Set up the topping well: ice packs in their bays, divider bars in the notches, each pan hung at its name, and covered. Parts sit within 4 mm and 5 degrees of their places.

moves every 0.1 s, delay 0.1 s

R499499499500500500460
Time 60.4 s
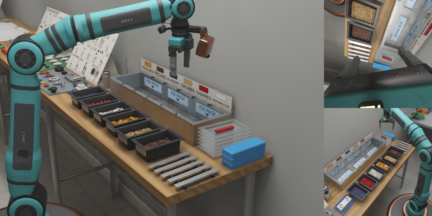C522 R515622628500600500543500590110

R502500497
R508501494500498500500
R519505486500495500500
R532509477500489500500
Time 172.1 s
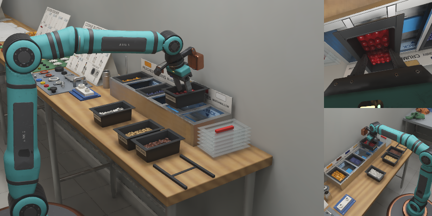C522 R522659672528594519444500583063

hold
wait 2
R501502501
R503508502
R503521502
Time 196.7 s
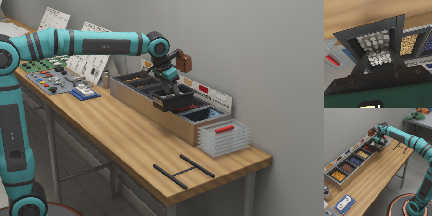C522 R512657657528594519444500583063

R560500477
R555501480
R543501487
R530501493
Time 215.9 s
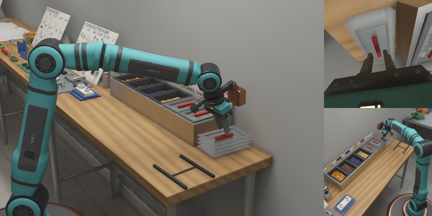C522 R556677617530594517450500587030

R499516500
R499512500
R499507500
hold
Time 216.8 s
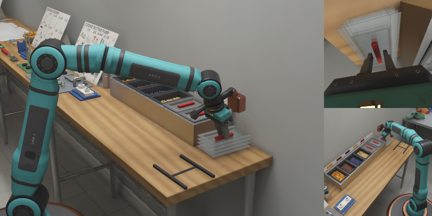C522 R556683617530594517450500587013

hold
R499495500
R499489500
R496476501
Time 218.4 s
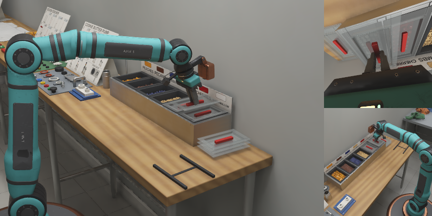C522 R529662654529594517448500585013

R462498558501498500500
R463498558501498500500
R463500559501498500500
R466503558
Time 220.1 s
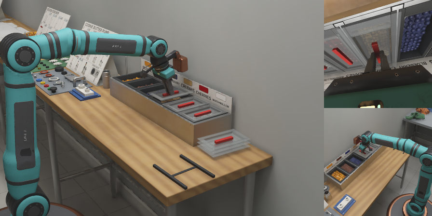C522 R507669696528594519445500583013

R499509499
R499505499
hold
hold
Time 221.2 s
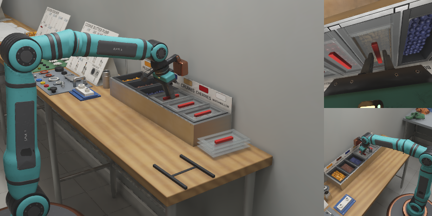C522 R508673696528594519445500583026

R499495499
R499489499
R501478495
R503467488
R510464474
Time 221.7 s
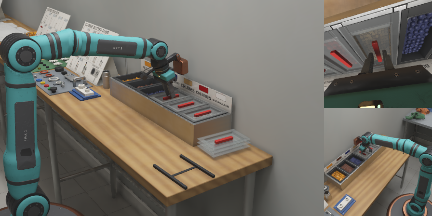C522 R508670695528594519445500583026

R517469459
R524479448500501500504
R529490442
R532497440499502500500
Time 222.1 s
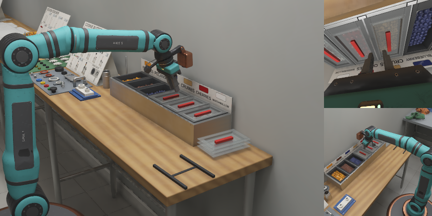C522 R513660684528594519445500583030

R533502440499502500500
R534505441
R534506441500502499500
R535507440500502499500
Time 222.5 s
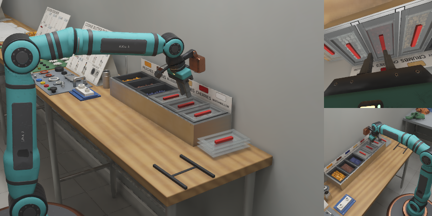C522 R524660664528594518446499584030

R535507440500502499500
R535508441499502499500
R535508442499502499500
R535511443499502500500
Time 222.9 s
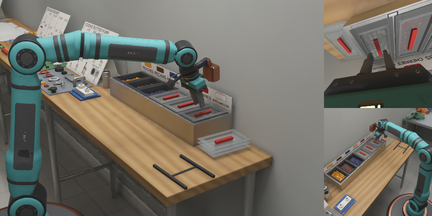C522 R537663644529594518448499585030

R535515444500502500500
R533522449
R530530457
R523532469499501499500
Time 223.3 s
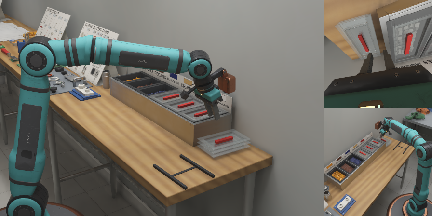C522 R549668625529594518450499586030

R515527483
R507518493
R502509498
hold
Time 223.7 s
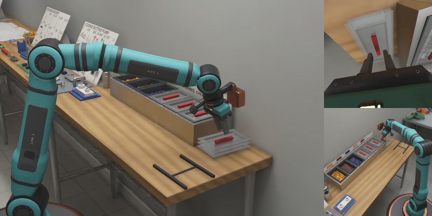C522 R556678617530594517450500587030

hold
hold
R500501500
R500505500
R501511500
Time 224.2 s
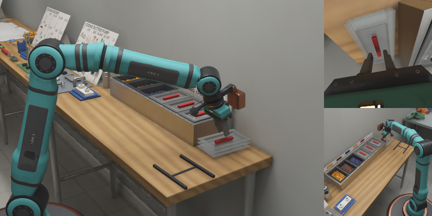C522 R556679617530594517450500587030

R500516500
R500515500
R499512500
R499507500
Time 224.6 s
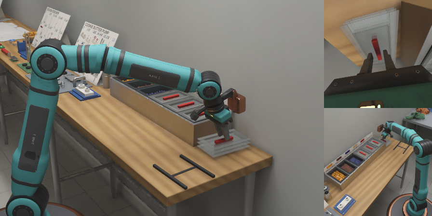C522 R557685617530594517450500587030

hold
hold
hold
R498499499500500500477
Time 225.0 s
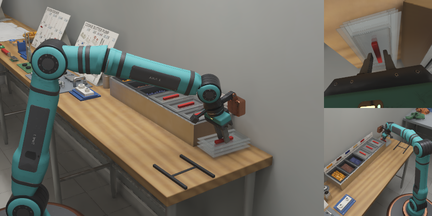C522 R557686617530594517450500587030

hold
hold
R499498500
R499495500
R499489500
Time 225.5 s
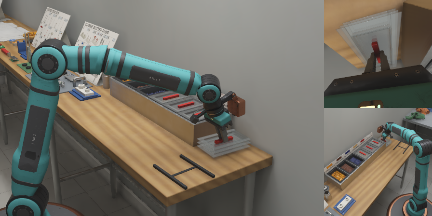C522 R556686617530594517450500587013

R498477501
R496462502
R491450507
R484443513
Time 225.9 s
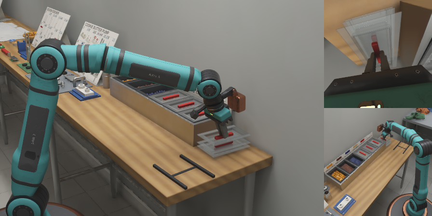C522 R556681618530594517450500587013

R475445523500499500500
R468453532
R464466542
R462478548500499500500
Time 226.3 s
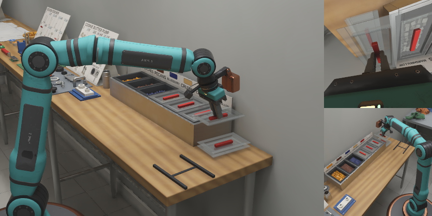C522 R549663624530594517450500587013

R461489553
R461498555501498500500
R462501556
R462504556
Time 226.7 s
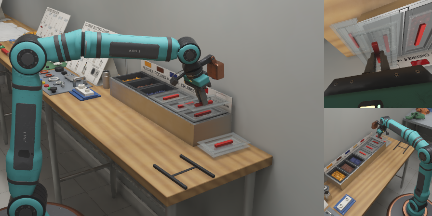C522 R537658642530594517449501586013

R463504556500499500500
R463505556500498500500
R463504556
R462504556501498501500
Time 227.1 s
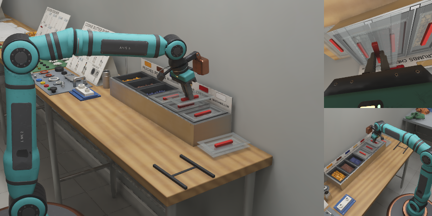C522 R525660661530594517448501585013

R462504556
R463504556
R463504557501499500500
R463504557
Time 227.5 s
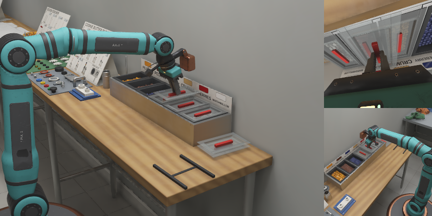C522 R511662682529594518446500584013

R463504557501498500500
R463505557
R466505555
R469506553500499500500
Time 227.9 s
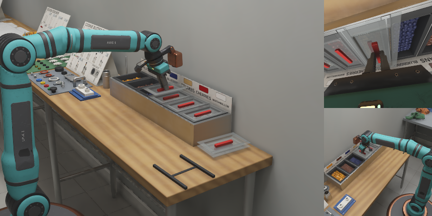C522 R499664702529594518445500584013

R476505545
R484505534
R492503521
hold
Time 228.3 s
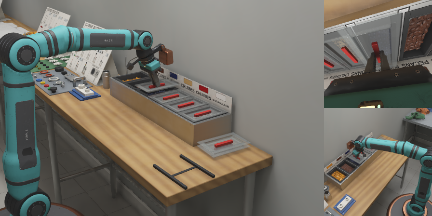C522 R491667717529594518445501583013

hold
hold
hold
R501501501
R503504502
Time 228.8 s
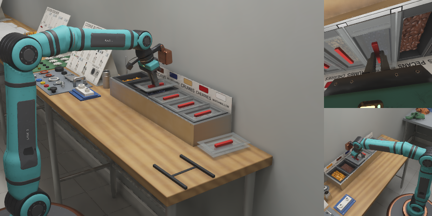C522 R491667718528594519445500583013

R503509502
R502513501
R500513500
R499510500
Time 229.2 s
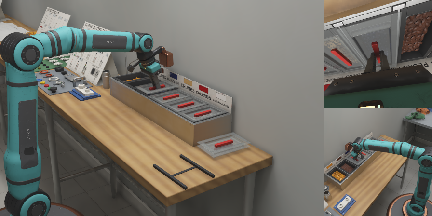C522 R492671719528594519445500583013

hold
R498502500
hold
hold
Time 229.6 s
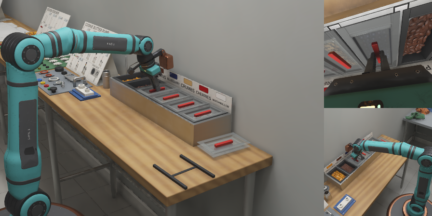C522 R492673719529594519445500583013

R499499499500499500500
hold
hold
hold
R499499500500500500513
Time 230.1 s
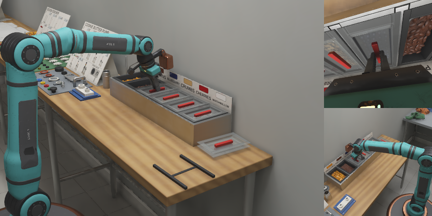C522 R492673719528594519444500583013

hold
hold
hold
R498495499
R498489499
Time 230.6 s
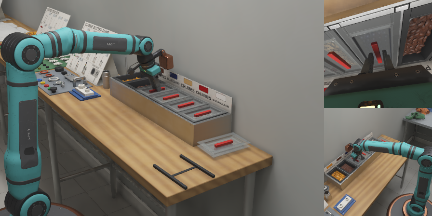C522 R492673719528594519444500583026

R500479495
R502469488
R507467475500501500500
R515472460
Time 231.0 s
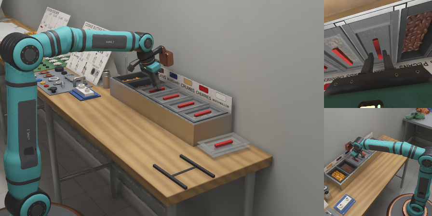C522 R493668718528594519444500583026

R523482449500501500504
R530491444500501500500
R533497442
R534500442
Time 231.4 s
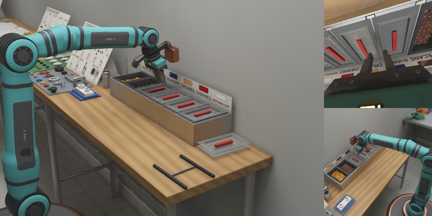C522 R501660700528594519445499583030

R534500442500501499500
R534500442500502499500
R535501442
R535501441499502500500
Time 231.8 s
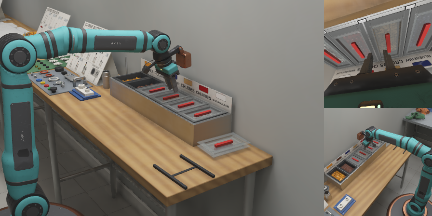C522 R512661683528594519446499584030

R535501441
R535500442499502500500
R535500442
R535500442
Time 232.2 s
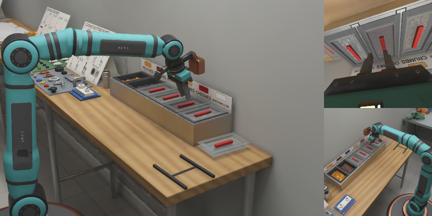C522 R526662661528594518447499585030

R534501442499501499500
R535501442499502499500
R535503443
R535507443
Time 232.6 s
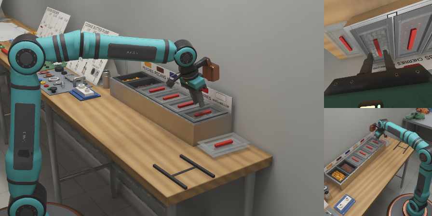C522 R536662644529594518448500586030

R535515445500501500500
R533523449
R529533458
R523540470499501499500
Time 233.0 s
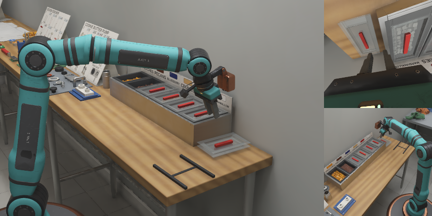C522 R549667625529594518450499586030

R516540482
R509532491
R504521496
hold
